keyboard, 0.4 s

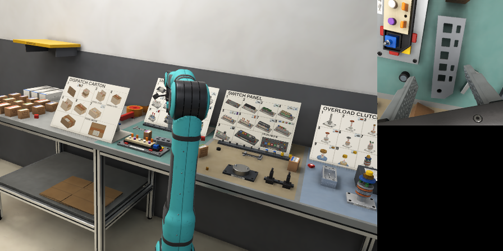R -51 478 1429, 0 100 0, -3 0 100, 70. Base. Camera 601, 3 32 95, 100 -9 0

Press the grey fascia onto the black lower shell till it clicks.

> d10 f34 w6 e13
